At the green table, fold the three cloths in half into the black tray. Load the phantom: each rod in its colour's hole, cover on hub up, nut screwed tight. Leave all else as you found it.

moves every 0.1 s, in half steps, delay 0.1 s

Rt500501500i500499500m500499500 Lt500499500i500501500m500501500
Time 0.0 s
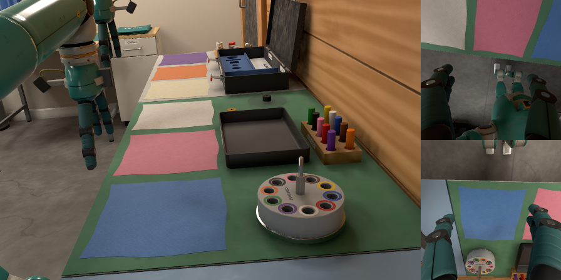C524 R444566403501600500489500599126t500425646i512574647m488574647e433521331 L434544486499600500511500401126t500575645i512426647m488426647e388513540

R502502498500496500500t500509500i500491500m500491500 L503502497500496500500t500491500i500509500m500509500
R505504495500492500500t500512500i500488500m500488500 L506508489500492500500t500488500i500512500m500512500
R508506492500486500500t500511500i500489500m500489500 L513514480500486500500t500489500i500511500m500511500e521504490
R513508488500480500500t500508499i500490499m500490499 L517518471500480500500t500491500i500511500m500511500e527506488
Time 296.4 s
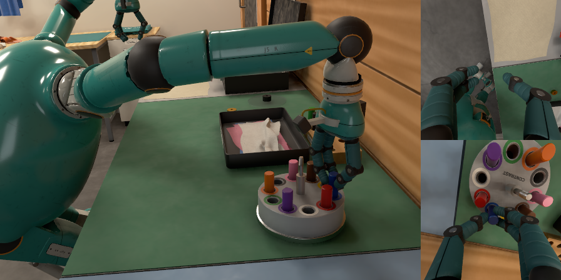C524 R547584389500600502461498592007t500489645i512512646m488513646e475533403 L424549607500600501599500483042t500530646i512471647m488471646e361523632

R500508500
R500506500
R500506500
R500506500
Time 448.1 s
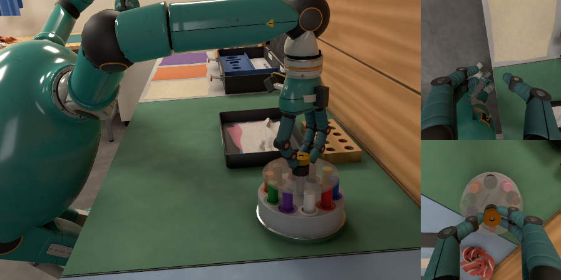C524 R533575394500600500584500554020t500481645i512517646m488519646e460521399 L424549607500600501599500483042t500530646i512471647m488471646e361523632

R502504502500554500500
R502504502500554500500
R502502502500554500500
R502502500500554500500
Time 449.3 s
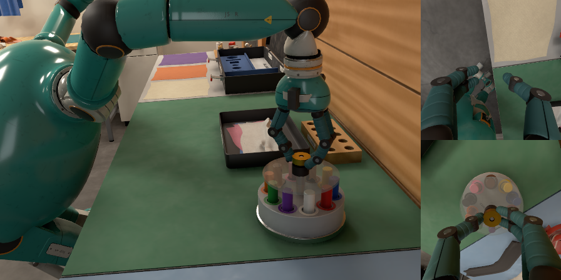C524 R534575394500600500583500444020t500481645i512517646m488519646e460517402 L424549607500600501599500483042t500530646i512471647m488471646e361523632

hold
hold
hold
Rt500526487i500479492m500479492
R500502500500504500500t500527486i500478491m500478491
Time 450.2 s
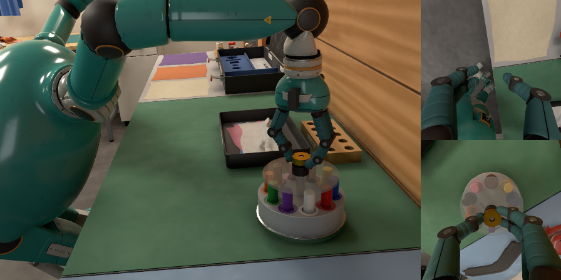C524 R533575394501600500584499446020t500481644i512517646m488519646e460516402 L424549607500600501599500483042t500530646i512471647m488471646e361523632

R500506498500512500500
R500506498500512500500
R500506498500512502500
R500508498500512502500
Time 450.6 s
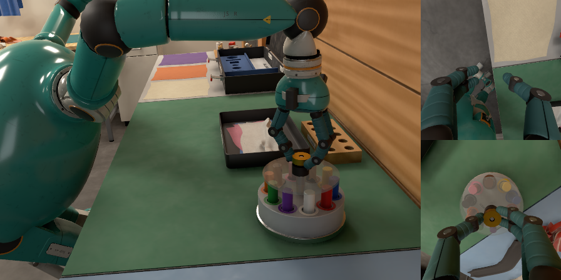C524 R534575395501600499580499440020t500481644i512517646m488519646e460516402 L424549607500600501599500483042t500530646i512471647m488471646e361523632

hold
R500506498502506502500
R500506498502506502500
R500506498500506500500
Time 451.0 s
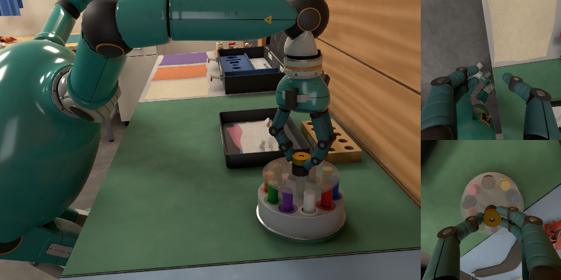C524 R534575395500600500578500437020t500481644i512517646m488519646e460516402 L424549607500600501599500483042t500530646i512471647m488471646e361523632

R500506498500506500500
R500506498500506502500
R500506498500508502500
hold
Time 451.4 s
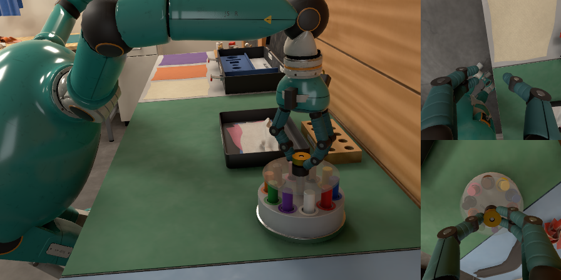C524 R534575395501600500576499435020t500481644i512517646m488519646e460516402 L424549607500600501599500483042t500530646i512471647m488471646e361523632

R500506498500506502500
R500508498500506502500
R500506498500508500500
hold
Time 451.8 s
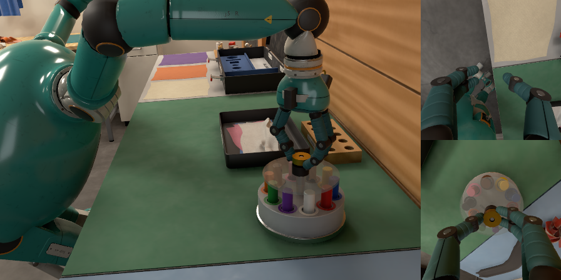C524 R534575395501600499574499432020t500481644i512517646m488519646e460516403 L424549607500600501599500483042t500530646i512471647m488471646e361523632

R500506498502506502500
R500506498500506502500
R500508498500508502500
R500506498
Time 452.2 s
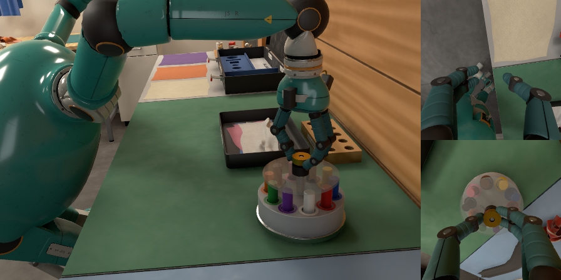C524 R534575395501600499572499430020t500481645i512517646m488519646e460516403 L424549607500600501599500483042t500530646i512471647m488471646e361523632

R500506498500506500500
R500506498500506500500
R500506498500508502500
hold
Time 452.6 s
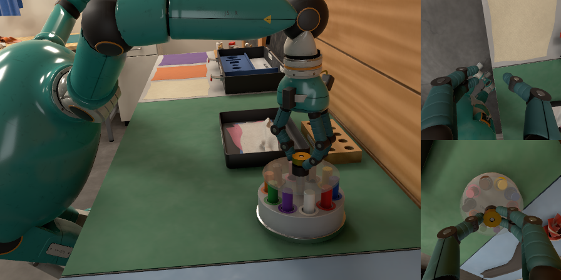C524 R534575395501600499570499428020t500481645i512517646m488520646e460516403 L424549607500600501599500483042t500530646i512471647m488471646e361523632

R500506498502506502500
R500506498502508500500
R498508498500508500500t500528486i500480492m500477490
R498506498
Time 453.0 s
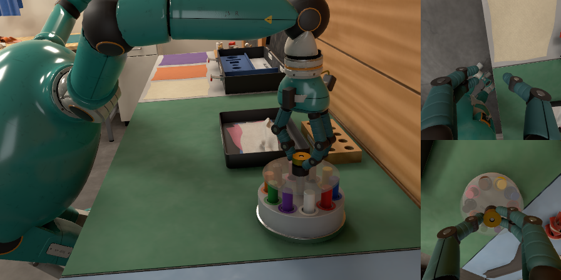C524 R534575395501600500568499426020t500481645i512517646m488520646e460515403 L424549607500600501599500483042t500530646i512471647m488471646e361523632

hold
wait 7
R500506498500506502500
R500506498500510502500
R501506496500514502500
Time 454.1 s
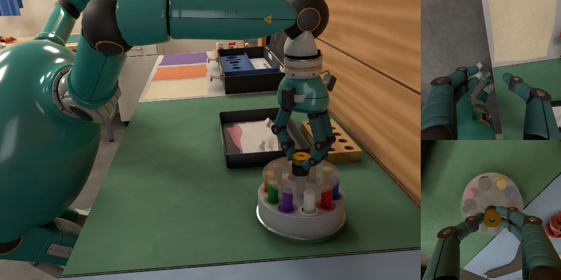C524 R534575395501600500567499425020t500481645i512517646m488520646e460515403 L424549607500600501599500483042t500530646i512471647m488471646e361523632

R499506496500514502500
R498506498500514500500
R498506498500516500500
R499506496500516502500
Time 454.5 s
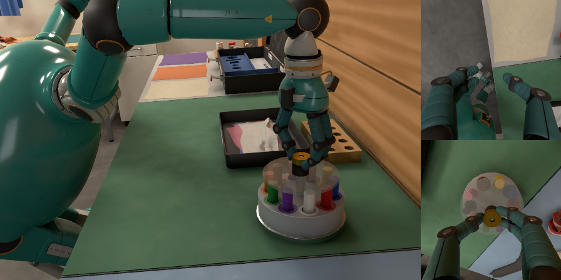C524 R534575395501600500560499420020t500481645i512517646m488520646e460515403 L424549607500600501599500483042t500530646i512471647m488471646e361523632

R501504496500516502500
R499506496502516502500
R499506496502516502500
R499506496500514502500
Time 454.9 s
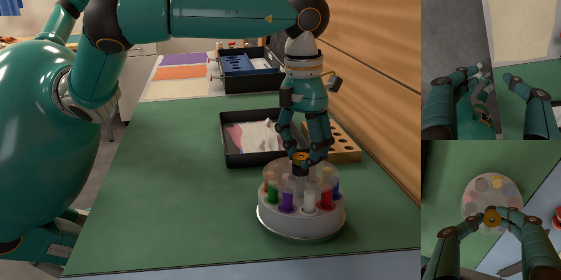C524 R534575395501600500553500415020t500481645i512516646m488520646e460515404 L424549607500600500599500483042t500530646i512471647m488471646e361523632

hold
R497504495i500483493m500475489
hold
hold
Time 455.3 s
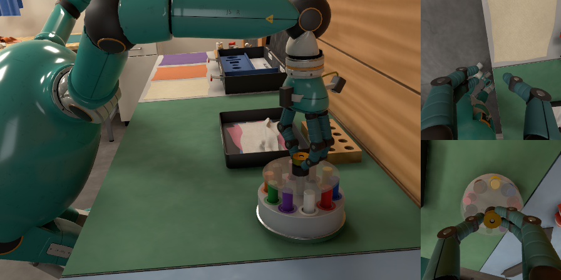C524 R535575395501600500549500413019t500481644i512514645m488521646e461515404 L424549607500600500599500483042t500530646i512471647m488471646e361523632

hold
R500500500500500500500
hold
hold
R498500498i500485494m500474489
R500500500
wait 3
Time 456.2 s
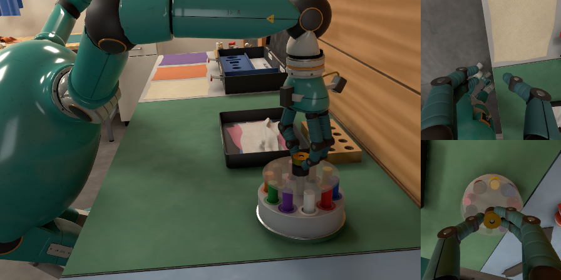C524 R535575395501600500549499413021t500480645i512514646m488522646e461515404 L424549607500600501599500483042t500530646i512471647m488471646e361523632

Rt500521490i500489496m500480493
Rt500508497i500496499m500493498
Rt500499500i500501500m500501500
Rt500498500i500502500m500502500
Rt500497500i500503500m500503500
Rt500496500i500504500m500503500
Rt500491500i500514500m500508500
Ri500516500
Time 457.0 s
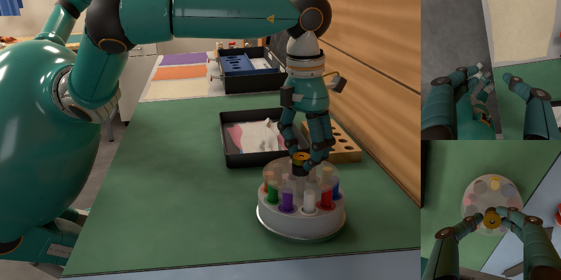C524 R535575395501600500549500413030t500476645i512519646m488526646e461515404 L424549607500600501599500483042t500530646i512471647m488471646e361523632

Ri500512500m500503500
Ri500504500
Rt500499501i500500501
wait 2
Ri500499500
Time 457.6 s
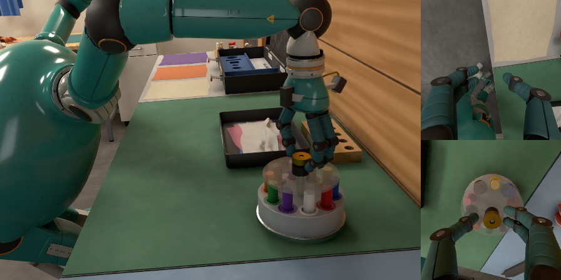C524 R535575395501600500549500413043t500470646i512530647m488529646e461515404 L424549607500600501599500483042t500530646i512471647m488471646e361523632

hold
R500500500500498500500
R497500497500484502500
R495502495500470502500
R497500495500464500500
R498498500500466500500
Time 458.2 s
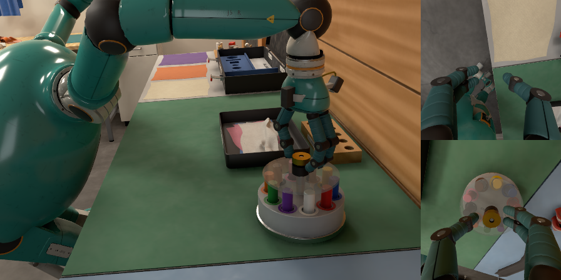C524 R534575394500600500562500421043t500470646i512529647m488529646e460516403 L424549607500600501599500483042t500530646i512471647m488471646e361523632

R498498500500480500500
R500498500
hold
Rt500505500i500496500m500496500
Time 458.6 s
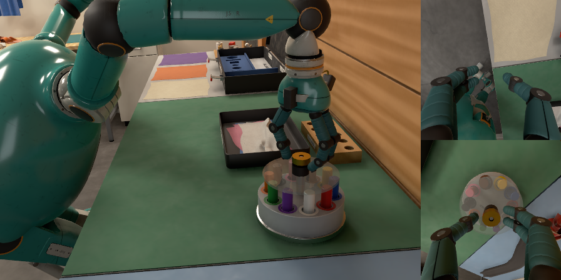C524 R534574394500600500571500429043t500470646i512529647m488529646e460516403 L424549607500600501599500483042t500530646i512471647m488471646e361523632

Rt500506500i500495500
Ri500495500m500496500
Rt500506500i500495500m500496500
Rt500506500i500495500m500496500
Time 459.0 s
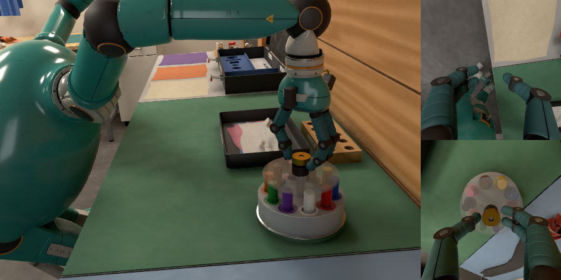C524 R534574394500600500571500429034t500475646i512525647m488526646e460516403 L424549607500600501599500483042t500530646i512471647m488471646e361523632

Rt500506500i500495500m500496500
Rt500501499i500495500m500496500
Rt500500499i500495500m500496500
Ri500495500m500496500
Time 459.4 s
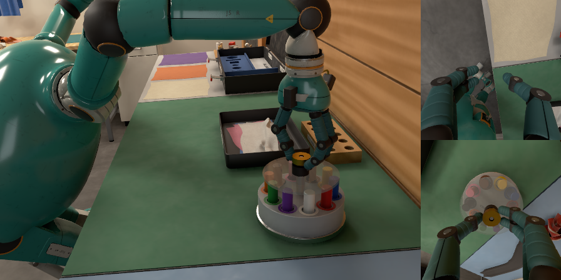C524 R534575394500600500571500429025t500478646i512519647m488521646e460516403 L424549607500600501599500483042t500530646i512471647m488471646e361523632

Rt500508498i500496499m500497499
Rt500520492i500489495m500489496
Rt500530486i500481491m500481492
R500500500t500531484i500479490m500479491
Rt500530485i500479491
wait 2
R500500498500502500500
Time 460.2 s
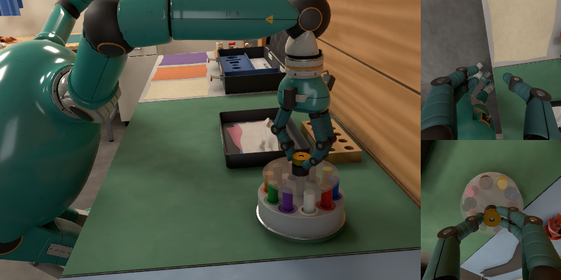C524 R534575394500600500571500429020t500481645i512517646m488519646e460516403 L424549607500600501599500483042t500530646i512471647m488471646e361523632

R500502498500508500500
R500502498500512500500
R500504498500514500500
R502506498500516500500
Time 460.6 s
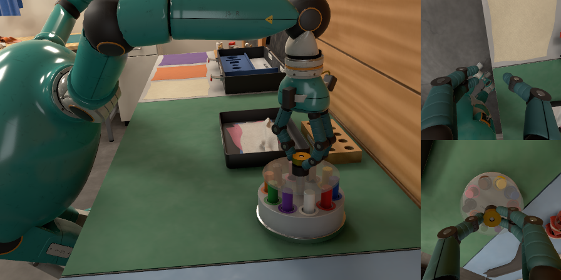C524 R534575395500600500567500425020t500481645i512517646m488519646e460516403 L424549607500600501599500483042t500530646i512471647m488471646e361523632

R502504498500516500500
R500504498500514500500
R500504498500510500500
R500504498500508502500
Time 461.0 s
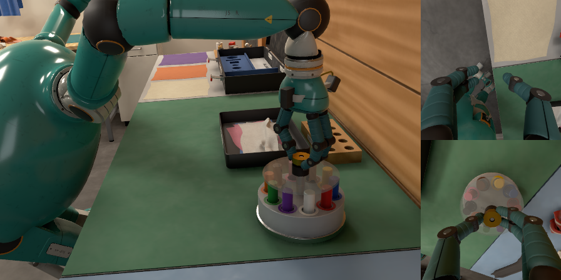C524 R534575395500600500559500420020t500481645i512517646m488520646e460515403 L424549607500600501599500483042t500530646i512471647m488471646e361523632

R501504496500508502500
R501506496500508500500
R501504496500508500500
R501504496500508500500
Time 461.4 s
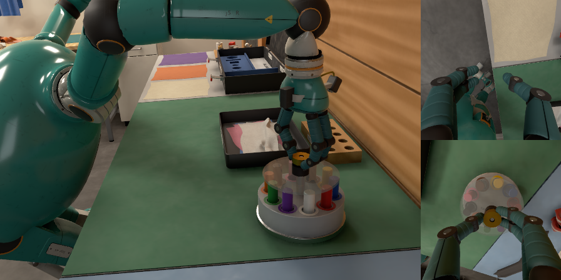C524 R534575395500600500557500418020t500481645i512517646m488520646e460515403 L424549607500600500599500483042t500530646i512471647m488471646e361523632

R501506496500508500500
R501504496500508500500
R501504496500508502500
R501506496500510502500
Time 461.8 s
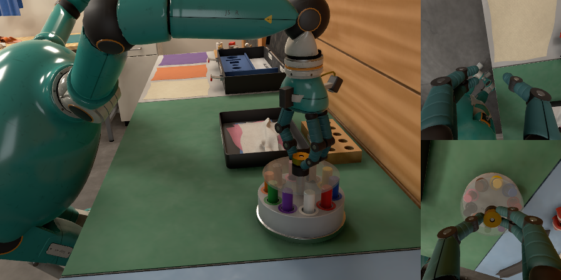C524 R534575395500600500554500416020t500481645i512517646m488520646e460515403 L424549607500600500599500483042t500530646i512471647m488471646e361523632

Rt500529486m500478491
R499504496500508500500
hold
hold
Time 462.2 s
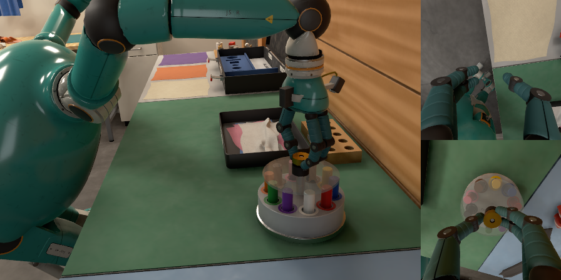C524 R534575395501600500551500414020t500481645i512516645m488521646e460515404 L424549607500600500599500483042t500530646i512471647m488471646e361523632

R500500500500500500500
hold
hold
Ri500482492m500476490
R500500500500500500500
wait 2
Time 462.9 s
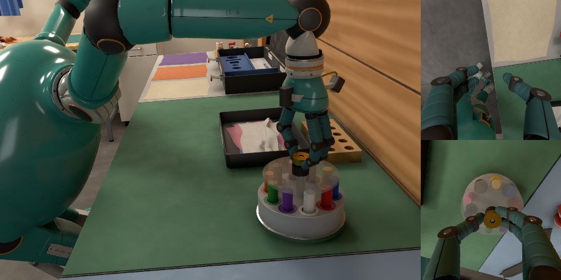C524 R534575395501600500551500414021t500481645i512516646m488521646e460515404 L424549607500600501599500483042t500530646i512471647m488471646e361523632

hold
Rt500527487i500483493m500477491
Rt500514495i500492497m500488497
Rt500499500i500500501m500500501
Rt500498500i500502500m500501500
Rt500497500i500503500m500503500
Rt500497499i500504499m500503499
Rt500491500i500512500m500509500
Ri500513500m500509500
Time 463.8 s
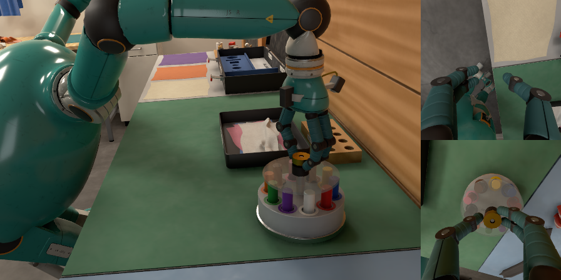C524 R534575395501600500551500414031t500476645i512521646m488526646e460515404 L424549607500600501599500483042t500530646i512471647m488471646e361523632

Ri500511501m500505501
Ri500504500m500501500
Rt500498500
Ri500499500
Rm500499500
hold
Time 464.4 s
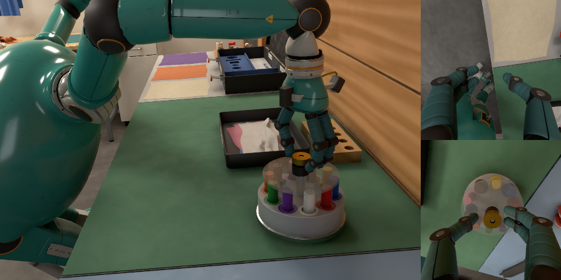C524 R534575395501600500551500414044t500469645i512530646m488530646e460515404 L424549607500600501599500483042t500530646i512471647m488471646e361523632

hold
R498498498
R497494495500502502500
R497486495
R500478498t500495500i500505500m500505500
R500472500t500487500i500514500m500513500
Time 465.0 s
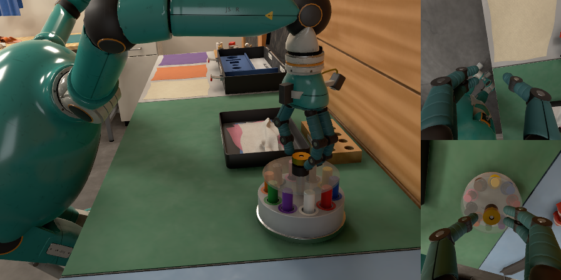C524 R534572394500600500550500414045t500468645i512530646m488530646e460515404 L424549607500600501599500483042t500530646i512471647m488471646e361523632

R500472502t500479500i500521500m500521500
R492470510t500476500i500526500m500526500
R484470519t500473500i500526500m500524500
R475474529t500477501i500525500m500525500
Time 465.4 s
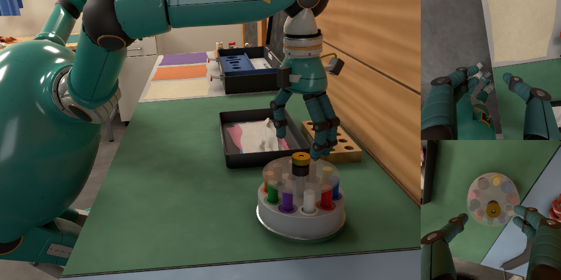C524 R532565396500600500550500414097t500443646i512556647m488556647e459513405 L424549607500600501599500483042t500530646i512471647m488471646e361523632

R469480538500496500500t500484501e466486495
R461486547500488500500i500510499m500511499e461498483
R453492553500480500500t500495499i500503500e459508474
R449494554500478500500t500498499m500501500e459516471
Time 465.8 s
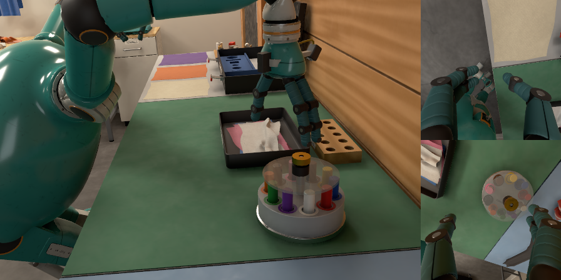C524 R524562406500600499558499418126t500426646i512574646m488574647e450511402 L424549607500600501599500483042t500530646i512471647m488471646e361523632

R449496554500478502500e468524470
R450496552500478502500e473524474
R450496552502478500500e477524476
R447496554502478500500e480522481
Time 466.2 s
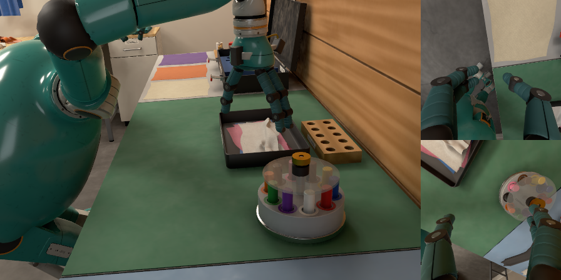C524 R512562418500600499570499429126t500425646i512574647m488574647e443516396 L424549607500600501599500483042t500530646i512471647m488471646e361523632

R447496554500478502500e485518486
R449498554500478502500e490516488
R451498553502478502500e494516489
R455498547502480502500e496514491
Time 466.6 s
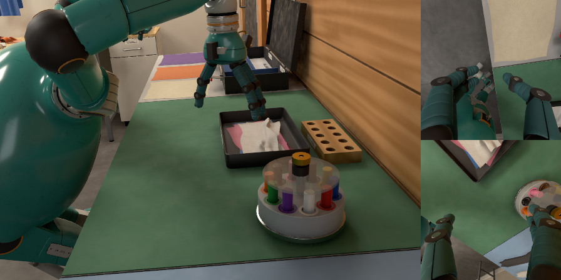C524 R502561429500600499580499440126t500425646i512574647m488574647e441519393 L424549607500600501599500483042t500530646i512471647m488471646e361523632

R458498542500482502500e497508495
R468498534500486500500e498504498
R478498526502492500500
R489500512502496500500
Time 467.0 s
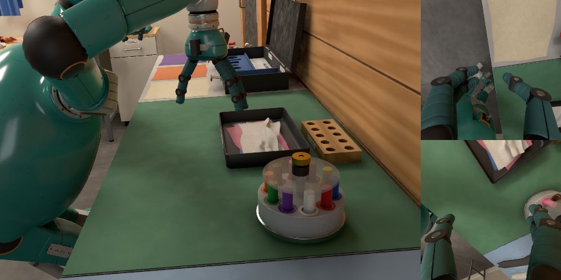C524 R494561438500600499587499451126t500425646i512574647m488574647e440521392 L424549607500600501599500483042t500530646i512471647m488471646e361523632

R497500503
hold
R500500500
hold
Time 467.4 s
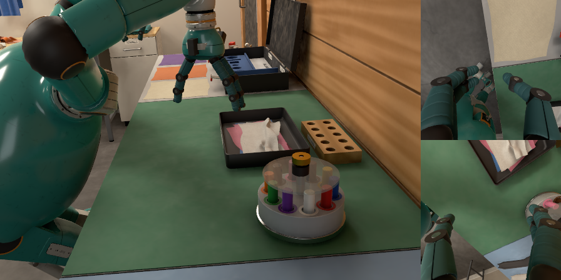C524 R493561439500600499587500452126t500425646i512574647m488574647e440521392 L424549607500600501599500483042t500530646i512471647m488471646e361523632

hold
hold
hold
hold
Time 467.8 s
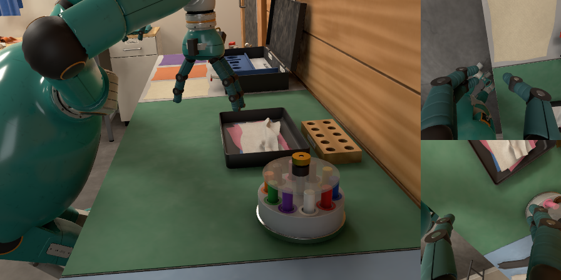C524 R493561439500600499587500451126t500425646i512574647m488574647e440521392 L424549607500600501599500483042t500530646i512471647m488471646e361523632

done
